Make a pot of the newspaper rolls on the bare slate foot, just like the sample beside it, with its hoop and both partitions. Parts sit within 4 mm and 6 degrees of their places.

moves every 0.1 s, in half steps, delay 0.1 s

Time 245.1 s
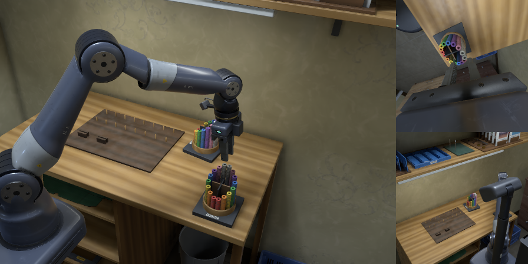C533 R526655464511599494547500588033e443570436

R442436500499500498540
R461456499499500498540
R481480501498500501540
R494494500498500501540
R500500500500500500536
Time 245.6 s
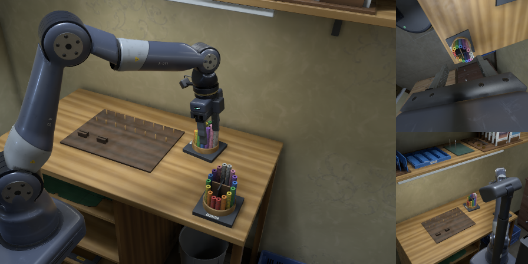C533 R514643464513599493547500588078e433565433

hold
hold
hold
hold
hold
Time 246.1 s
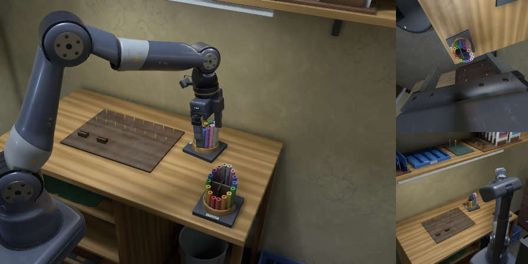C533 R514643464514599493547500588110e433565433

hold
hold
hold
hold
hold
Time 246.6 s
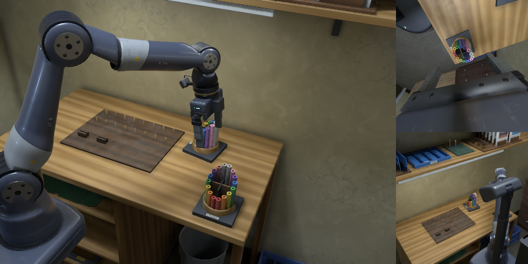C533 R514643464514599493547500588110e433565433

hold
hold
hold
hold
hold
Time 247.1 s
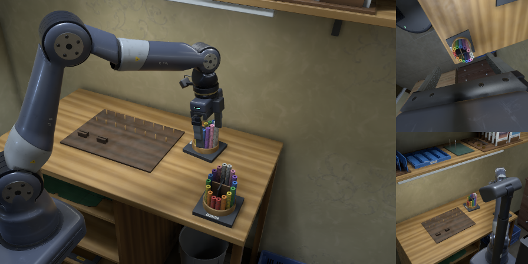C533 R514643464514599493547500588110e433565433

done
